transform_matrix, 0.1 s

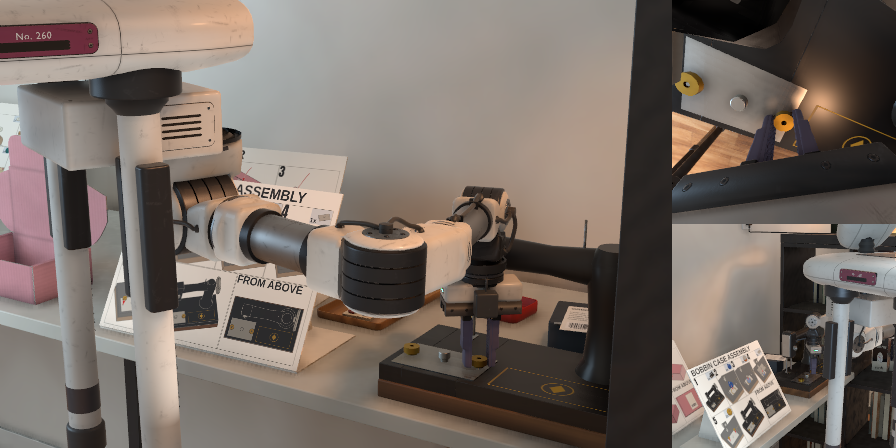R 613 -158 925, 0 0 -100, 89 -46 0, 24. Base. Camera -306 -1258 1505, 50 82 -26, 85 -52 0
matrix: 0.457 0.889 0.002 0.613 0.889 -0.457 -0.002 -0.158 -0.001 0.003 -1.000 0.925; gripper: 0.024
base: 0.000 0.000 0.000

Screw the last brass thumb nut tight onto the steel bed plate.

matrix: 0.841 0.542 0.001 0.613 0.542 -0.841 -0.003 -0.158 -0.001 0.003 -1.000 0.923; gripper: 0.000
